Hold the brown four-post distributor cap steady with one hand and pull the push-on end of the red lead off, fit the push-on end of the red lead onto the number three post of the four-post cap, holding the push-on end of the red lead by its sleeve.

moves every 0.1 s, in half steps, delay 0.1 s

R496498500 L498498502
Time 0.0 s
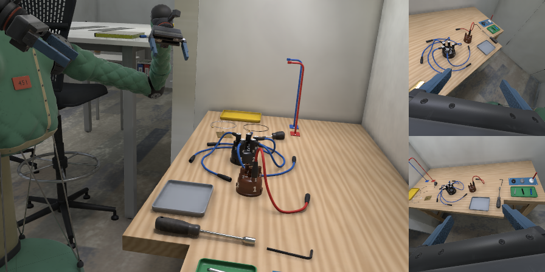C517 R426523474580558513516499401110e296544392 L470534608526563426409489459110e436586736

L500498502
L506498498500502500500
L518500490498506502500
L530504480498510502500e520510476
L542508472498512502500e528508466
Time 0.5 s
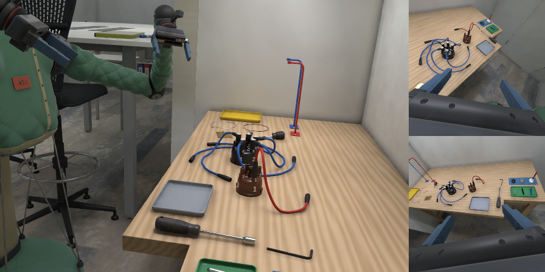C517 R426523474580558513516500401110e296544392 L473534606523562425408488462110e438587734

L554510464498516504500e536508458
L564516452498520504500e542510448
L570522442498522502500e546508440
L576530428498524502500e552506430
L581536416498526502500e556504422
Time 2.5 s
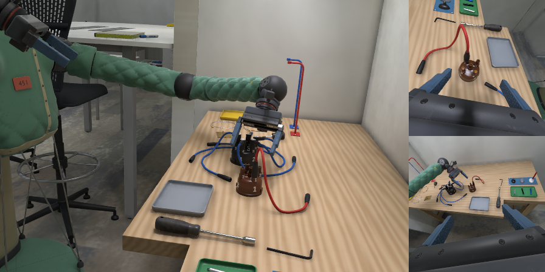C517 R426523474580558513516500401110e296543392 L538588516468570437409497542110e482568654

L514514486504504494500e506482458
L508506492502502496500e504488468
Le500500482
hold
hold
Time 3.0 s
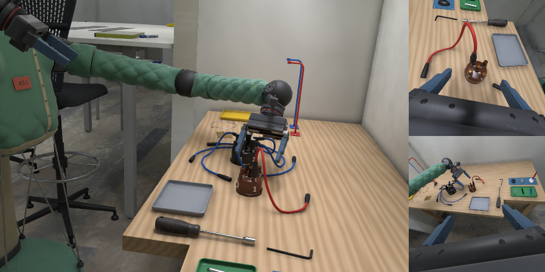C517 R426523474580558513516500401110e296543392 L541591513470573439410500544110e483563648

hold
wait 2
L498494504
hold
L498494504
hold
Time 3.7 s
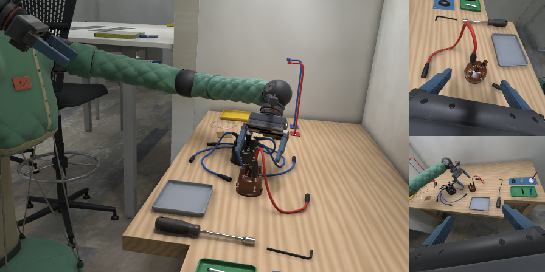C517 R426523474580558513516500401110e296543392 L541591513470573439410500544110e483563648

hold
R498498502 L496500500500500500494
R506502502500498500500 L492514494
R516506502498496500490e444388514 L490530486500500500486
R526508500498492500500e440354524 L488536482
R534512500498490502500e466356528 L486534482
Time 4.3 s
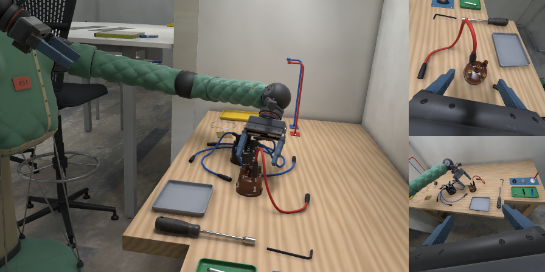C517 R428524473580558514518499402104e290532393 L540594511470573439410499544096e483565647

R538512500500490502490e492378526 L488534482
R548518500500488502500e512370530 L488534480
R558522500498486502500e534364534 L488530480
R564524502498484502489e556366538 L488528482500500498497
R572528502498482502500e578380536 L490522486500500498497
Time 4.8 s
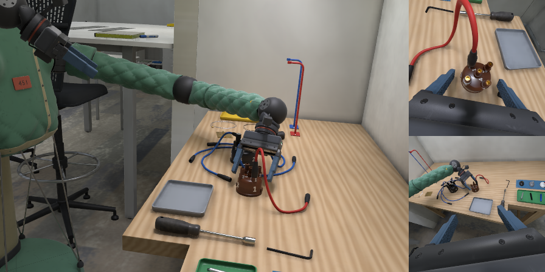C517 R441529473577560522528499404090e287495402 L537604505470573439410499544096e482570643

R580530500498482502490e598402531 L492512490
R580532502498482502500e608436519 L496504496498500500460
R580534502498480502489e614466509 L498498498500500500460
R582536502498480502500e620488503 L498496502500500500490
R582536502498482504500e620506497 L496496502500500500490
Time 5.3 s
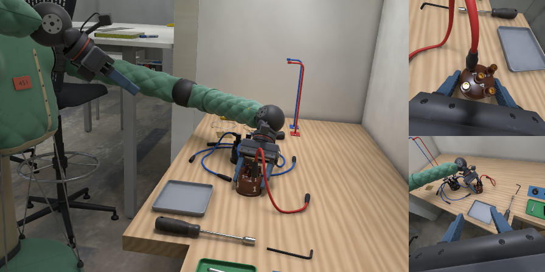C517 R463539473570563533545498411058e310471409 L536608503470573439410500544072e481572641

R586536505498480504489e624514497 L498496504500500500490
R588538507498480502500e624518501
R590542509498480502489e628522507
R586542511498480502500e626528511
R586542511498480502493e622546505
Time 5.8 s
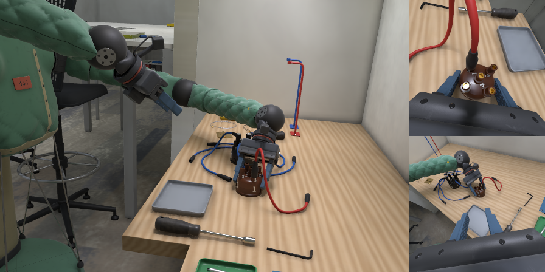C517 R487550473560567544560498420036e340472410 L536608503470573439410500544072e481572642

R586544513498480502500
R584548515498482502500
R582550516498482502500
R580550520498482502500
R578554524498484502500
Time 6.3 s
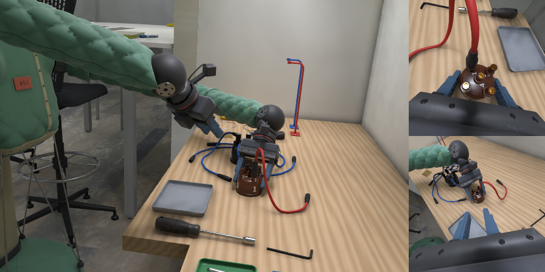C517 R511564477548570553574499433029e368484412 L536608503470573439410500544072e481572642

R572556530498486502500
R560554534498486502500
R548554540498488502500
R536550542500492500500
R526544540500494500500e562534534
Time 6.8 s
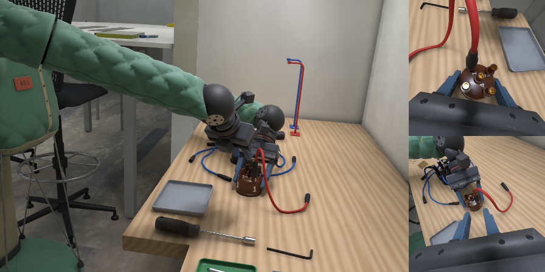C517 R530580484538572558583500445029e392497420 L536608503470573439410500544072e481572642

R518534534e556516538
R514526528e548510536 L498496502
R508514516e534512524
R504506510e524514516
hold
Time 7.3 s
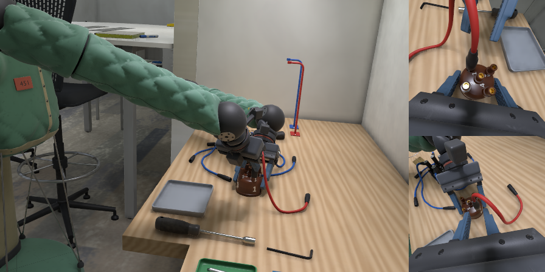C517 R535590492536572559585500447029e402498427 L536608503470573439410500544072e481572642

hold
hold
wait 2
R498496504
R498494504
R496492504
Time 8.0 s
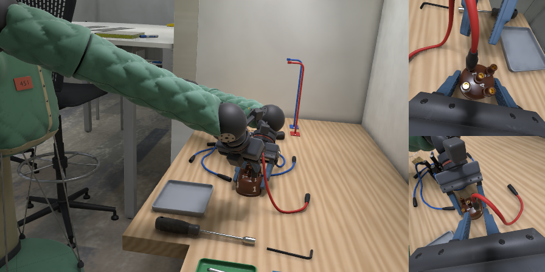C517 R535591493537572559585500447029e402498428 L536608503470573439410500544072e481572642

hold
hold
hold
R502504508 L498498502
R506512512e530520518 L498502502
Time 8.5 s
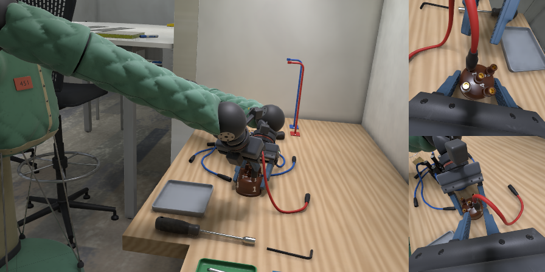C517 R535590493537572559585500447029e402498428 L536608503470573439410500544072e481572642

R506514516e532516522 L498506502
R502508512e526514518 L498508504
R500502504e518518510
L498508502
hold
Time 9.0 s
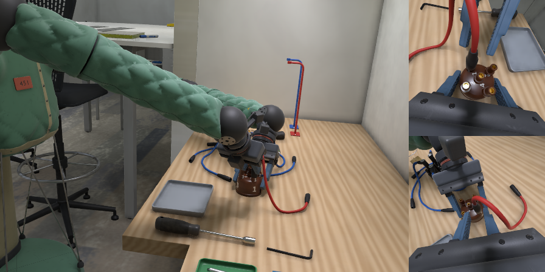C517 R536593495537572559585500447029e405498430 L536608503470573439410500544072e481572642

R498496502
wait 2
Re512520506 Le498514480
Re510524508 Le500520482
R500494502e508528508 L498506502e502524482
Re506530508 Le502526482
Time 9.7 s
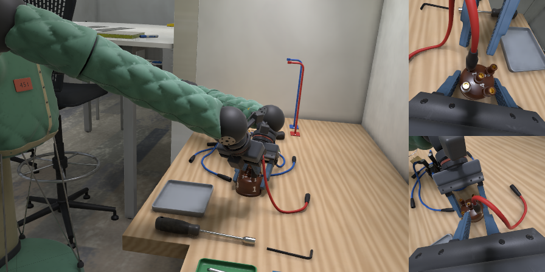C517 R536593495537572559585500447029e405499430 L536608503470573439410500544072e481573642

Re506532508 Le502526482
Re506532508 Le502526482
Re506534508 Le502528482
R498498502e506534508 Le502528482
Re506534506 L498508502e502526482
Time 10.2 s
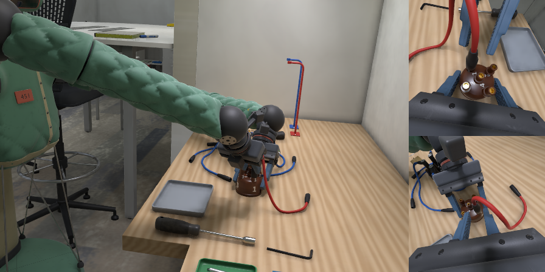C517 R536593495537572559585500447029e402503431 L536608503470573439410500544072e482578642

Re508532506 Le502524482
Re510530506 Le500522482
hold
Re514520506 Le500514482
hold
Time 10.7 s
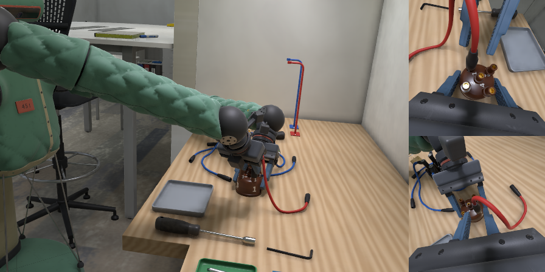C517 R536593495537572559585500447029e401507431 L536608503470573439410500544072e483582642

R498500502
hold
hold
R500498504 L498510502
R502504508
R506510512e524534502 L498514502
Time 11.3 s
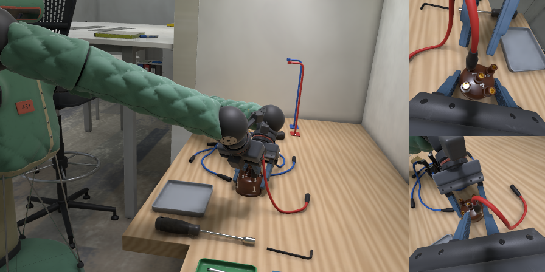C517 R536593495537572559585500447029e401507432 L536608503470573439410500544072e483582642

R510514514e526544500
R510514514e524540502
R506512512e522534504
R504504508500502498500e518526504
R502502506e516522504
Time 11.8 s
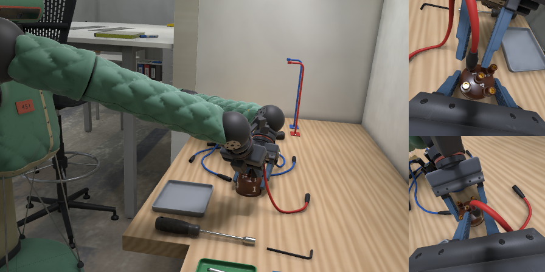C517 R538597498537572559585500447029e404513431 L536608503470573438410500544072e483582642

Re514518504
hold
R498496502500500500471
hold
hold
